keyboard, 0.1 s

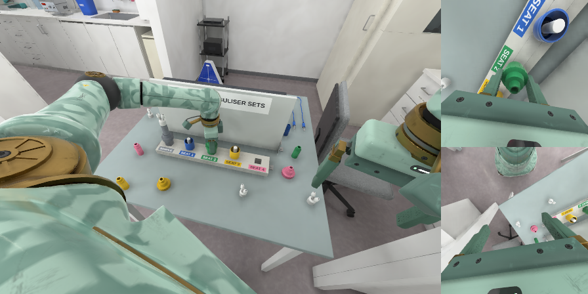R 217 246 114, 0 100 0, -85 0 53, 110. L -36 506 467, 1 100 -1, -10 1 100, 49. Base. Head 39 48. Camera 577, 0 74 67, 100 0 0

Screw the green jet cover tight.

L> x10
